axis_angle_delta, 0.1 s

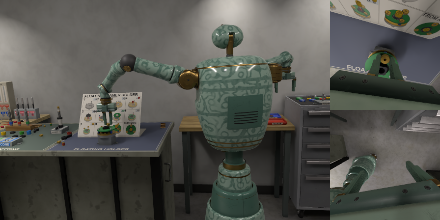R 320 -477 224, 0 0 -100, 0 -100 0, 110. L 270 691 117, 0 0 -100, -27 -96 0, 24. Base. Camera -1421 539 511, 97 -12 -20, -13 -99 -6

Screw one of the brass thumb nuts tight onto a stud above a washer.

right position: 0.0 0.0 0.0
left position: 0.0 0.0 0.0; rotation: 0.00 0.00 -1.00 7.0; gripper: 0.0
base: 0.0 0.0 0.0
